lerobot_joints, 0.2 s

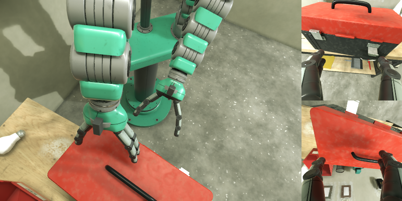R joints 25 0 -11 24 19 20 -78, 560 -369 243, 36 -22 -91, 59 80 4, 126, tips 0 -75 146, 12 74 147, -12 74 147. L joints -38 2 9 34 -5 -7 72, 518 -201 135, 56 -64 -53, -75 -66 0, 126, tips 0 75 145, 12 -74 147, -12 -74 147. Camera 672 -333 713, -36 23 -90, 40 92 7
{"right_j1.pos": 24.5, "right_j2.pos": 0.4, "right_j3.pos": -10.6, "right_j4.pos": 23.6, "right_j5.pos": 18.7, "right_j6.pos": 19.9, "right_j7.pos": -78.3, "right_grip.pos": 100, "right_thumb_x.pos": 0.0, "right_thumb_y.pos": -74.9, "right_thumb_z.pos": 145.6, "right_index_x.pos": 11.5, "right_index_y.pos": 73.6, "right_index_z.pos": 146.7, "right_middle_x.pos": -11.5, "right_middle_y.pos": 73.6, "right_middle_z.pos": 146.7, "left_j1.pos": -37.6, "left_j2.pos": 2.5, "left_j3.pos": 9.0, "left_j4.pos": 34.2, "left_j5.pos": -4.5, "left_j6.pos": -6.8, "left_j7.pos": 72.3, "left_grip.pos": 100, "left_thumb_x.pos": 0.0, "left_thumb_y.pos": 75.1, "left_thumb_z.pos": 145.4, "left_index_x.pos": 11.5, "left_index_y.pos": -74.1, "left_index_z.pos": 146.5, "left_middle_x.pos": -11.5, "left_middle_y.pos": -74.1, "left_middle_z.pos": 146.5}

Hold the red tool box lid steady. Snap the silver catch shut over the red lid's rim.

{"right_j1.pos": 24.5, "right_j2.pos": 0.4, "right_j3.pos": -10.6, "right_j4.pos": 23.7, "right_j5.pos": 18.7, "right_j6.pos": 19.9, "right_j7.pos": -78.3, "right_grip.pos": 100, "right_thumb_x.pos": 0.0, "right_thumb_y.pos": -74.9, "right_thumb_z.pos": 145.6, "right_index_x.pos": 11.5, "right_index_y.pos": 73.6, "right_index_z.pos": 146.8, "right_middle_x.pos": -11.5, "right_middle_y.pos": 73.6, "right_middle_z.pos": 146.8, "left_j1.pos": -37.6, "left_j2.pos": 2.4, "left_j3.pos": 9.0, "left_j4.pos": 34.3, "left_j5.pos": -4.6, "left_j6.pos": -6.8, "left_j7.pos": 72.3, "left_grip.pos": 100, "left_thumb_x.pos": 0.0, "left_thumb_y.pos": 75.2, "left_thumb_z.pos": 145.4, "left_index_x.pos": 11.5, "left_index_y.pos": -74.1, "left_index_z.pos": 146.5, "left_middle_x.pos": -11.5, "left_middle_y.pos": -74.1, "left_middle_z.pos": 146.5}
